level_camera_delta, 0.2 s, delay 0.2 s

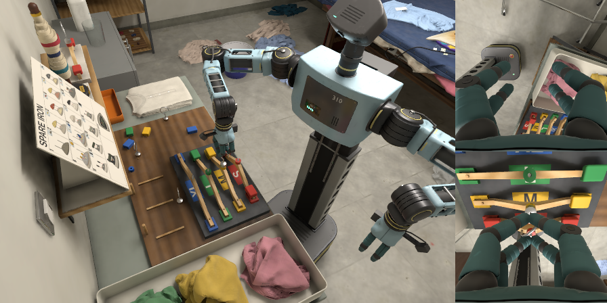R -1 872 777, 0 100 0, -42 0 91, 0, tips 18 -8 131, 19 4 130, -19 6 130, -19 -7 130. L 427 799 367, 0 100 0, -74 0 -67, 54, tips 18 35 131, 19 -35 131, -19 -34 131, -19 35 131. Base. Camera 1091, 1 75 66, 100 -2 0

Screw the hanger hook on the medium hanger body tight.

R500500500500625500500t500502499i500499499m500496499r500504499 L500500500500500500501i500499500m500500500r500500499 B500500500
